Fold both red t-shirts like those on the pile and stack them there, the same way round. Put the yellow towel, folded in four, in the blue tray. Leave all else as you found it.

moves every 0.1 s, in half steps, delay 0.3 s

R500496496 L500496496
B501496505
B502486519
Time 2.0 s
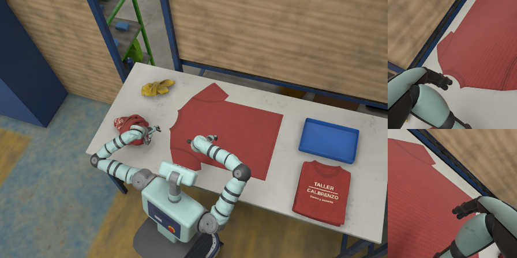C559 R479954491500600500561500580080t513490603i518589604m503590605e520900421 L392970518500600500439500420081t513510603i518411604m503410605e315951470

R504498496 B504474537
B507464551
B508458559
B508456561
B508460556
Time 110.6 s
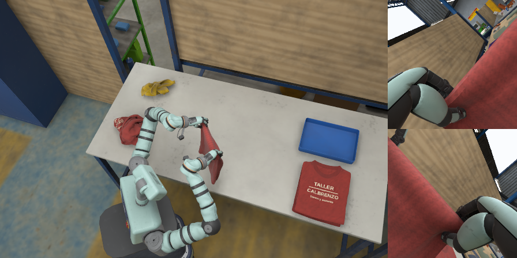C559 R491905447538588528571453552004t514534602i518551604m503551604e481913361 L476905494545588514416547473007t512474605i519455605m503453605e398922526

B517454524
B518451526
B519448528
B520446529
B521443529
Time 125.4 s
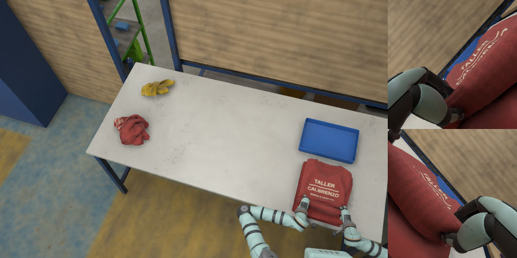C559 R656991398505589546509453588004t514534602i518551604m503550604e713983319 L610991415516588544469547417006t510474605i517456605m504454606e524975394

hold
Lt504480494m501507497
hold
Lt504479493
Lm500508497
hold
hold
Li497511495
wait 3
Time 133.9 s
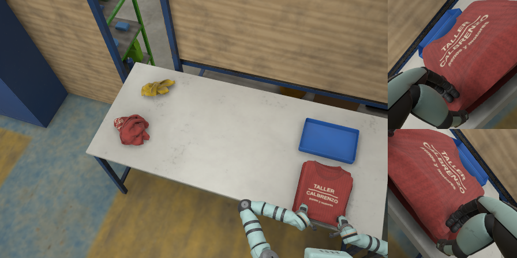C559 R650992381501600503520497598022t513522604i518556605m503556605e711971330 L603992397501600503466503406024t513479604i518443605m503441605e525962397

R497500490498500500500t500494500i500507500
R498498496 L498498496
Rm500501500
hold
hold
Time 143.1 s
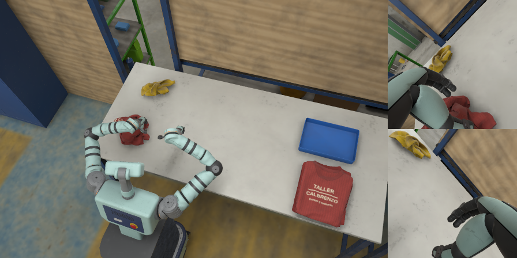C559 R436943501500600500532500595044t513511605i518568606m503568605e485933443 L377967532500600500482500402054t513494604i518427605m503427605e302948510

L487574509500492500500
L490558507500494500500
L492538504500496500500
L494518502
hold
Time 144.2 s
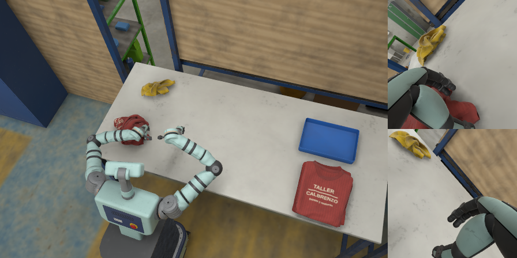C559 R436943501500600500532500595044t513511605i518568606m503568605e485933443 L375993535500600500491500400058t513496604i518426605m503425605e299963508

L494530500e496532492
L496528500
L498524498
L500520496
L500516498
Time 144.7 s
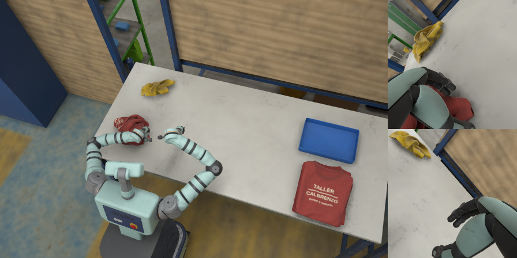C559 R436943501500600500532500595044t513511605i518568606m503568605e485933443 L374999535500600500491500400058t513496604i518426605m503425605e298968507

L500510498
L498504498
hold
hold
hold
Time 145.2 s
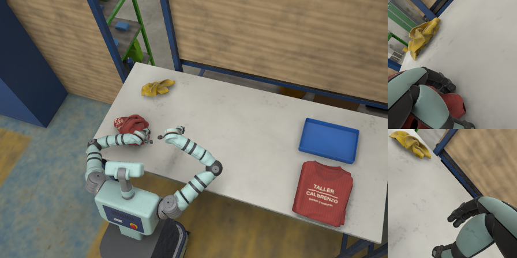C559 R436943501500600500532500595044t513511605i518568606m503568605e485933443 L374999535500600500491500400058t513496604i518426605m503425605e298972506

Lt500498500i500501500m500502500
Lt500494500i500504500m500505500
hold
Lt500495500i500504500m500505500
Lt500499500i500501500m500501500
Lt500494500i500504500m500502500
Lt500498500i500503500m500502500
Lt500494500i500504500
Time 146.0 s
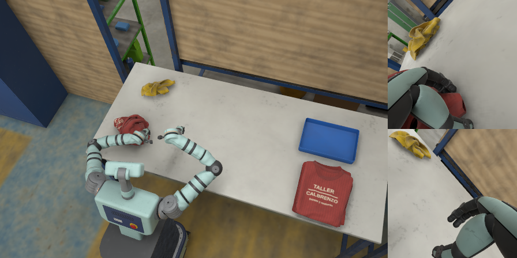C559 R436943501500600500532500595044t513511605i518568606m503568605e485933443 L373999536500600500491500400048t513491604i518430605m503430605e297972505

Lt499500500i500501500
Lt500496500i500505500m500505500
Lt500496500i500505500m500505500
Li500505500m500505500
Lt500498500i500502500m500501500
Lt500492499i500506499m500503499
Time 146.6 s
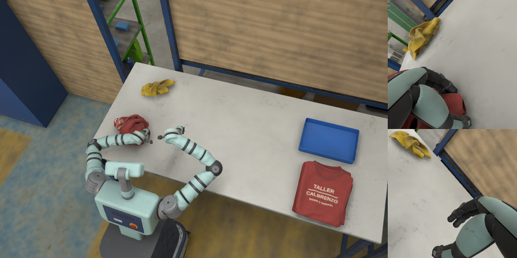C559 R436943501500600500532500595044t513511605i518568606m503568605e485933443 L373999536500600500491500400041t512487604i518434606m503433605e297972505

Lt501486497i500510498m500505499
Lt501484496i500511497m500506498
Lt501488497i499508498m500506499
Lt501492498i499506499m500505499
Lt500495499m500504500
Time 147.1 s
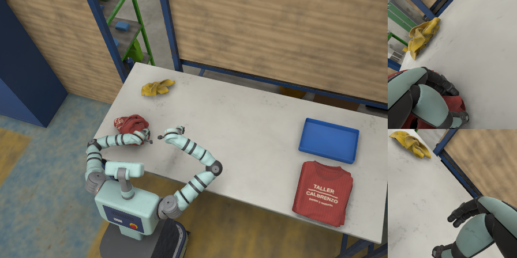C559 R436943501500600500532500595044t513511605i518568606m503568605e485933443 L373999536500600500491500400020t513475603i518444604m503440605e297972505

Lt500496499i500504500m500504500
Lt500495499i500505499m500504500
Lt500494499
Li500506498m500504499
Lt501493498
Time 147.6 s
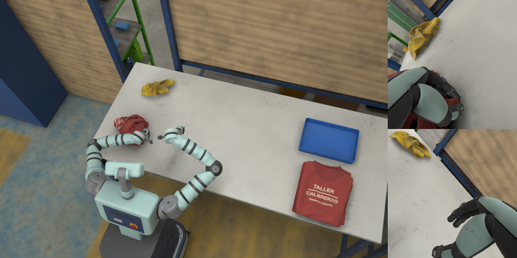C559 R436943501500600500532500595044t513511605i518568606m503568605e485933443 L373999536500600500491500400006t514467601i517450603m503446604e297972505

Li500507498m500504499
Lt501493497
Li500508498
L504492496t500492497
L512482495500504500500m500503499
L520470493500508500500
L529456492500510500500t500491497i499508497
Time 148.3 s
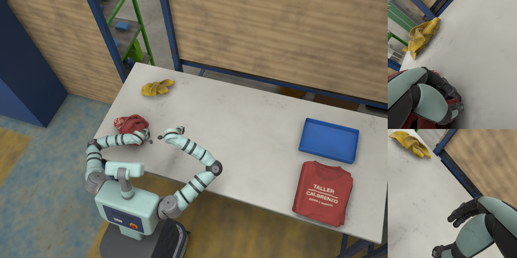C559 R436943501500600500532500595044t513511605i518568606m503568605e485933443 L374999535500600500491500400002t514466602i518452604m503450604e298971506

L533448488502512498500m501503499
L533446488506512498500
L533446488508510498500
L533444488508510496500m500504499
L531444490510512497500
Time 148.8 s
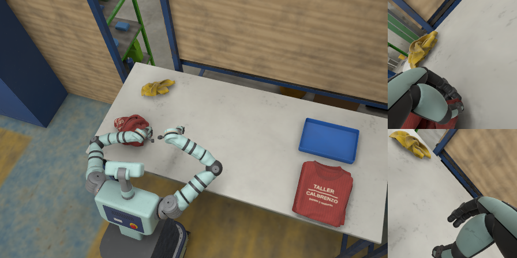C559 R436943501500600500532500595044t513511605i518568606m503568605e485933443 L382994534500600502482502402002t514466602i517452604m504451604e304966508

L531444490510512497500
L531444490510510497500t501490497i500509497
L529444490510510497500
L525448489510510499500
L518458493508508498500t500490496m500504499
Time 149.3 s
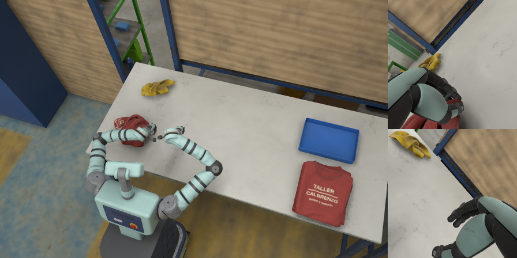C559 R436943501500600500532500595044t513511605i518568606m503568605e485933443 L390980532503599510473510404002t514466602i517452604m504451604e309960510

L512472495504504498500t500489496i499510497
L504486496502502498500i499510496
Lm500505498
Li499511496
hold
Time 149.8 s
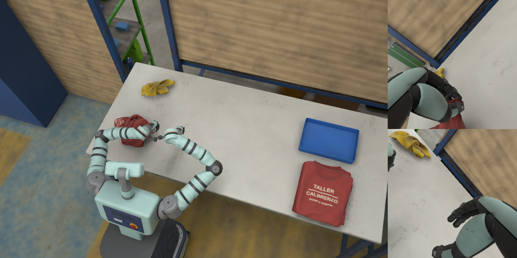C559 R436943501500600500532500595044t513511605i518568606m503568605e485933443 L396970530506599516466517407001t514466603i518452605m503451605e315954511

hold
Lt500488495
L498498498m501505498e504512500
hold
hold
hold
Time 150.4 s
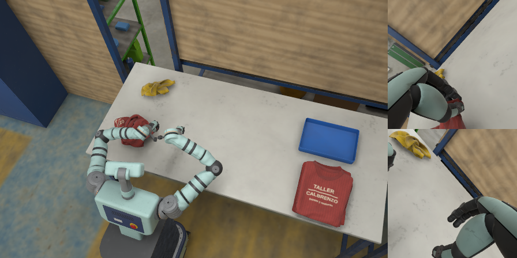C559 R436943501500600500532500595044t513511605i518568606m503568605e485933443 L395970530506598516466517407001t514466603i517452605m503452605e314955511

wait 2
L498496498
hold
R502498494t500499500i500501500m500501500 L498488498502500500500
R515498487502498498500 L498470500506500498500
R529500480506496498500t500497500i500503500m500502500 L498448502510502495500
R542502472508494498500i500502500 L500426504516504493500
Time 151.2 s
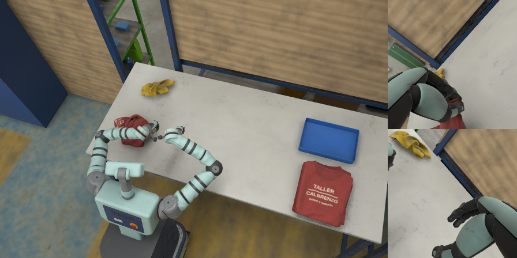C559 R436943501500600500532500595044t513511605i518568606m503568605e485933443 L395970531506598516466517407001t514466603i517452605m504452605e315956511

R548504467508494498500t500497500i500503500m500503500 L500414506520504493500
R548504467506492498500e530544460 L498410506520504493500
R548504469506492498500t500497500i500503500m500504500e526548461 L498410506518504493500
R546506471508494496500t500497500 L498410506519504491500
R544508471508494496500t500496500i500504500m500503500 L496412504521504491500
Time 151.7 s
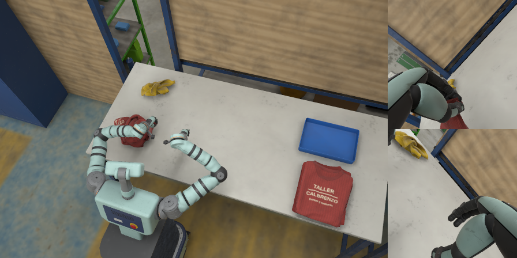C559 R446944494501600506527494596049t513508605i518571606m503570605e494941433 L395953533512595529465532412001t514466603i517452605m504452605e314947511

R542506472508494496500m500502500 L494412502521504491500
R540506472508494496500t500497500i500503500m500503500e514546463 L494410502521504491500e508482498
R536506474506492498500e510550469 L494410502521504491500
R535508476506492498500t500498500i500502500m500502500e506550470 L494412502518504493500
R533508478506492498500t500498500e502550474 L492412500518504493500
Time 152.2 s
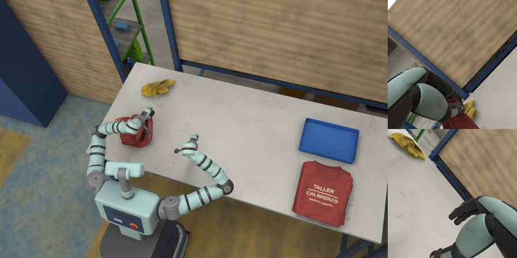C559 R458946488503599514521486597057t513505605i518575606m503574605e499950422 L395931535520588544465548420001t514466603i517452605m504452605e315940511

R531510478504492498500m500501500e499550478 L490410497517502491500
R531510478504492498500m500501500e497550482 L490412499517502491500
R531510478506492500500t500499500i500501500m500502500 L492412500517502491500
R529510480506492500500t500499500 L492412500517504491500
R529510480504492498500t500498500i500502500 L492410500517504491500
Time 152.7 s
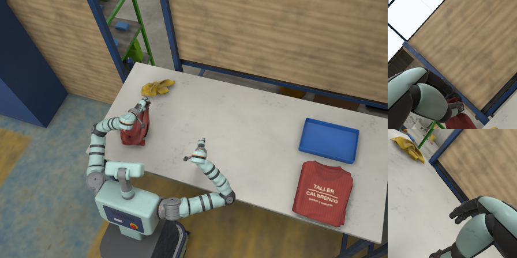C559 R469950481502598521512479597062t513502605i518577606m503577605e500966411 L394904536528576558467565431001t514466603i517452605m504452605e317930509

R527510480504492498500 L490412499517502491500
R527512482506492498500m500501500e482550495 L490412497519502491500
R525512481506492498500e480550499 L490410497519502491500
R523512481504492498500t500499500i500501500m500501500 L490412497517502491500
R523514483504490498500m500501500 L490412497517504491500
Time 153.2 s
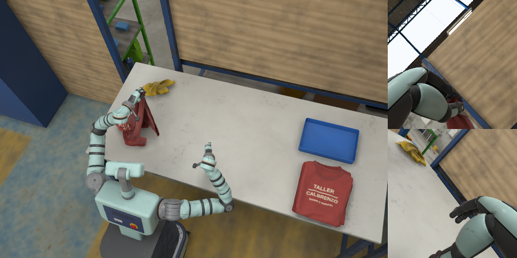C559 R478953476500596526504474596066t513500605i518579606m503578605e498979407 L392879537536564568471577443001t514466603i517452605m504453605e320921506

R523514485506490500500t500499500i500501500m500501500 L490412497517504491500
R519514485506492500500m500501500 L490412497517502491500
R517512487504494498500t500499500i500501500m500501500 L490420497517502491500
R511508491504494498500 L490438495512502493500
R504504494 L490460497508502496500
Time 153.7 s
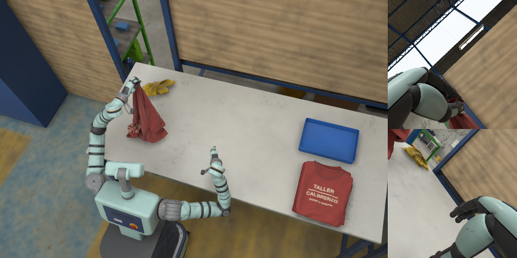C559 R485957472498595532496468595068t512499605i518580606m503580605e494988405 L391857537542552575475586455001t514465603i517452605m504453605e322913503

R500500496 L494480498t500488495
hold
L496498498
hold
hold
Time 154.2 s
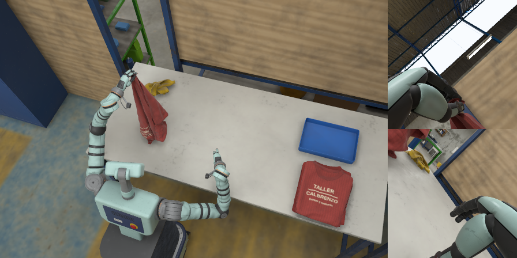C559 R488960470497594534492466594070t512498605i518581606m503580605e491993404 L390843537545543578478590463000t514465603i517452605m504453605e325907499

hold
R496496498 L494498498
R494496498
Re497504512
hold
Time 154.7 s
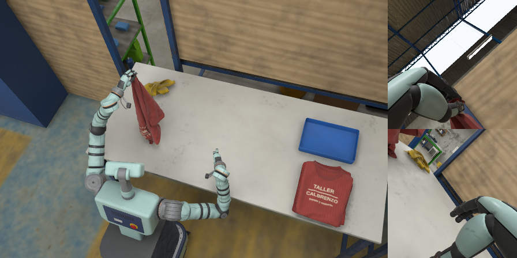C559 R488960470497594534492466594070t512498605i518581606m503580605e491993404 L390843537545543578478590463000t514465603i517452605m504453605e325907499

R498496500 L496496498
hold
hold
R496488496e507484478 L494488494502500498500e498496500
R496476496e517458449 L494476492e502486496
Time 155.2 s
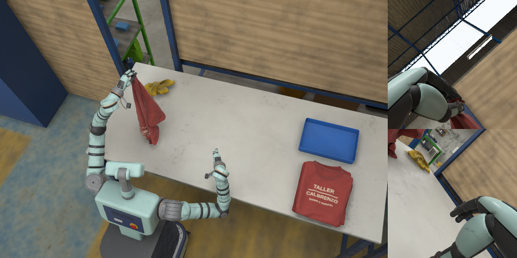C559 R488960470497594534492466594070t512498605i518581606m503580605e491993405 L390843538545543578478590463000t514465603i517452605m504453605e325907499

R496466494502498500500e516442439 L493464490e506476492
R496458494e511432443 L495458490e509470490
R498450496e511422449 L494452494e511462487
R498448498e511418457 L496448498e511458485
R496454500e504430466 L496454502e507462486
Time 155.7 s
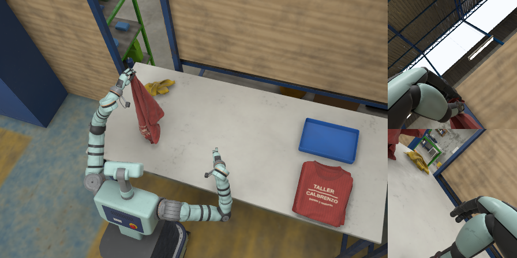C559 R487955470497594535491465593070t512498605i518581606m503580605e495980392 L389837536546542579479591464000t514465603i517452605m504453605e325901497

R498456500e502436474 L496456500e503462488
R498454500e501438476 L496458500e503462488
R498456498e501440478 L496458498502498500500e503464488
R498460498e499444482 L496460498e503464490
R496460498e499444482 L496460500500500500500e503464490
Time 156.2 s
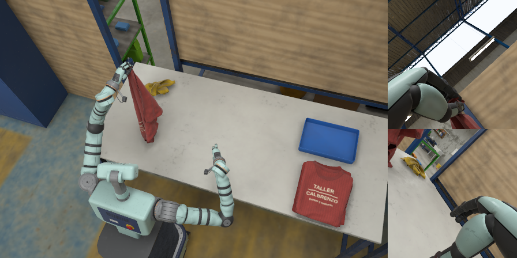C559 R487943469497594535491465593070t512498605i518581606m503580605e497963384 L389825536546542579479591464000t514465603i517452605m504453605e327892493

R496456498e501440482 L496458500e503462488
R498460500e501444486 L496460498e505464488
R498462500e499448488 L498464500e505466490
R496462500e499446488 L498462502e503464490
R498460500e499444486 L496460500e503462490
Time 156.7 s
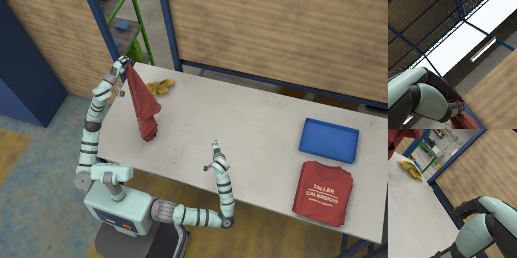C559 R487930469497594535491465593070t512498605i518581606m503580605e497943377 L389813536545541579479591464000t514465603i517452605m504453605e328879489

R498458498e501440486 L496460500e505462490
R496460498e501442488 L496460500e507464490
R496462498e501444490 L496462500e506466492
R498460500e501442490 L496462500500500500500e506466492
R498462500e501440488 L498464502e506466492
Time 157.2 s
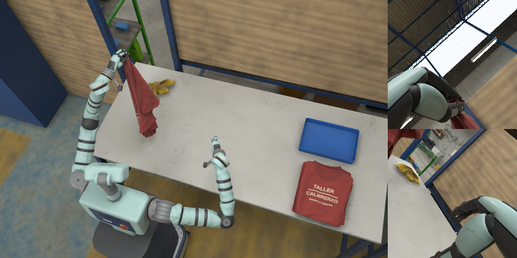C559 R488920470497594535491465593070t512498605i518581606m503580605e497927373 L389803536545542579479591464000t514465603i517452605m504453605e328869487

R498466500e501442488 L498468502e508470494
R498474498e499448488 L496474500e508478498
R498484498498502500500e499458488 L496484500498500500500e506488502
Re500474494 L496494500e506498502
R496496500500500500500
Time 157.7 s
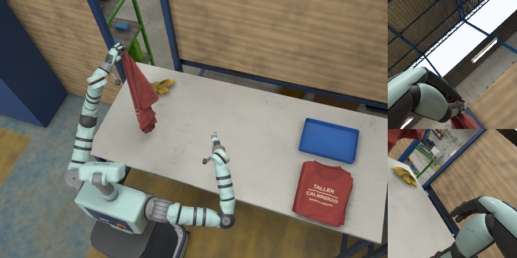C559 R488912470497594535491465593070t512498605i518581606m503580605e497914370 L390794537545542579479591464000t514465603i517452605m504453605e330861485

hold
hold
hold
R496494496
hold
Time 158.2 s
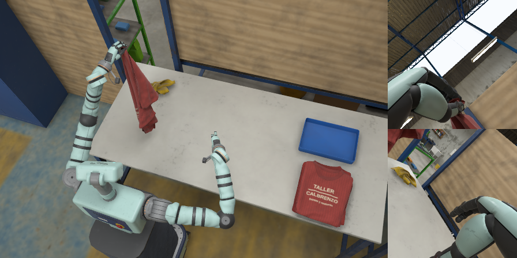C559 R488910470497594534492466594070t512498605i518581606m503580605e497908368 L390793538545543578479590463000t514465603i517452605m504453605e331860486

hold
hold
hold
hold
hold
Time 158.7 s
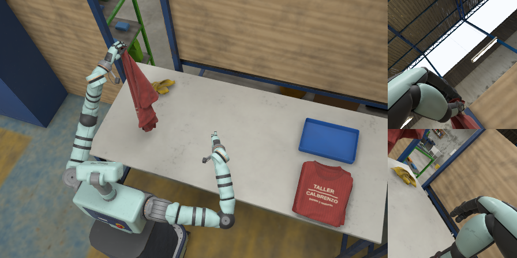C559 R488910470497594534492466594070t512498605i518581606m503580605e497908368 L390793538545543578479591463000t514465603i517452605m504453605e331860485

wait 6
R494496498i500501500
R478492497504494500500i499500500
R460488496506490502500m500501500
R442484497508486502500
R428484498510480503500t500499500i500501500
R422482497510478505500
R422482495512480505500m500501500
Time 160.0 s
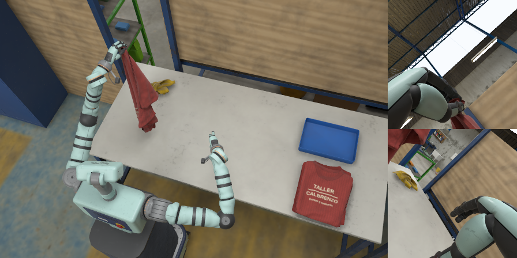C559 R484909470495593536489464592071t512498605i517581606m503581605e497908367 L390793537545543578479591463000t514465603i517452605m504453605e331860485

R424482496512480505500
R424482496512478505500
R424482496512478505500
R424482498510480505500t500499500i500501500m500501500e498520534
R422480497510480503500
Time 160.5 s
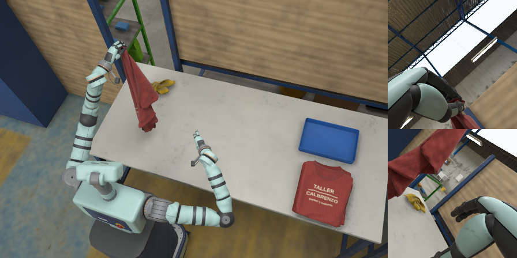C559 R463905470485589543473454585073t512497605i517582606m503582605e497912370 L390793538545543578479591463000t514465603i517452605m504453605e331860485

R426482498510480505500
R440486498510484505500
R458490498508488502500
R478492497
hold
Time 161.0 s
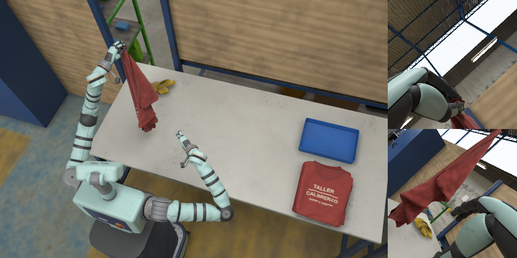C559 R443901470473584548460445573075t512496605i517583606m503583605e496915379 L390793538545543578479591463000t514465603i517452605m504453605e331860485

hold
hold
hold
hold
R500502500498502504500 L498500496502504500500
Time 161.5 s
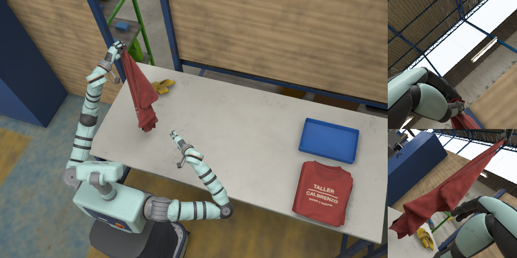C559 R437900470469582549456442569075t512495605i517583606m503583605e496917382 L390793537545542578479591463000t514465603i517452605m504453605e331860485

R504508502495504510500 L502502492502506500500
R506512504493506514500i500499500 L505502490500510500500
R510514507493508516500t500501500 L509504488500514500500
R510516507491508518500t500504501i500498501m500498501 L509504488500514498500
R510516507491508518500t500501500i500499500m500499500 L509506488500514498500
R510516507493508518500t500504501i500498500m500498500 L509506488502514500500
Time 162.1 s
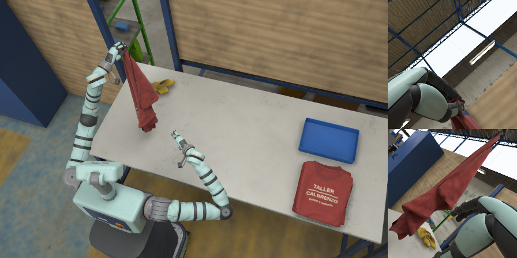C559 R438902470465581547462442572075t512495605i517583606m503583605e495919381 L391794537549542576477591465000t514465603i517452605m504453605e331861486

R510516509493508518500t500499499i500501499m500500499 L509504488502514500500
R510516509491508518500t500501500i500501500m500499500 L509506490500514498500
R510516507491508518500t500506500i500497500m500498500e492522498 L509506490500514498500
R510516507491510518500t500499500i500499500m500501501 L509504488500514500500
R510516507491510518500m500501500 L509504488500514500500
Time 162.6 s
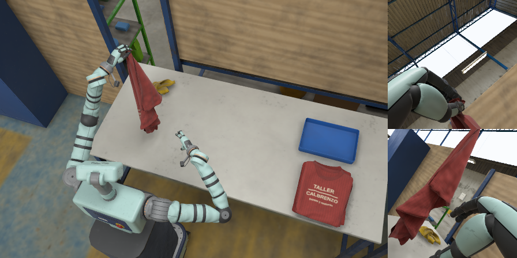C559 R442908473454577544480443580070t512498605i517581606m503581605e494924378 L396796534560541569473591469000t515466603i517452605m504453605e330865488

R510516507493508518500 L509506488500514498500
R510518507493508518500 L511506489500514498500
R510518507491508518500t500504500i500498500m500499500 L511506491502514500500
R510516507491508518500t501500500i501500500 L509506490502514500500
R510516507493508518500t500503500i500498500m500498500 L509504488500514498500
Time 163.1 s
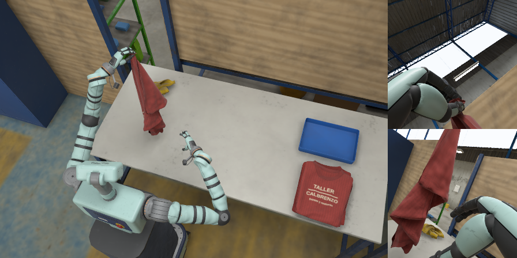C559 R445913476444572542496448585071t512498605i517581606m503581605e491930376 L400799531569541560470591473000t515466603i517452605m504453605e331868489

R510516507493508518500t500498500i500501500m501500500 L509504488500514498500
R510518507491508518500 L509506490500514500500
R510518507491508518500i500501500m501500500 L509506490502514500500
R510516507491510518500m499500500 L509506488502514498500
R508516506491510518500t500501500m499500500 L509506488500514498500
